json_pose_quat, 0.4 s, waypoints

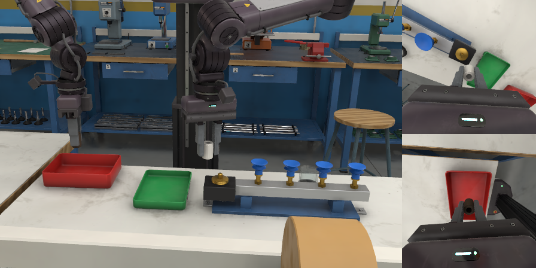R 322 -274 105, 0 0 -100, -99 -14 0, 23. L 427 65 131, 0 -1 -100, 37 -93 1, 23. Base. Camera 1301 107 475, -94 -6 -33, -7 100 1
{"right": {"position": [0.322, -0.274, 0.105], "rotation": [0.000, 0.754, -0.657, 0.000], "gripper": 0.023}, "left": {"position": [0.427, 0.065, 0.131], "rotation": [0.003, 0.982, 0.187, 0.001], "gripper": 0.023}, "base": [0.000, 0.000, 0.000]}

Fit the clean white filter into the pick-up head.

{"right": {"position": [0.321, -0.274, 0.105], "rotation": [0.002, 0.754, -0.657, 0.000], "gripper": 0.013}, "left": {"position": [0.437, 0.094, 0.131], "rotation": [0.002, 0.972, 0.237, 0.000], "gripper": 0.013}}
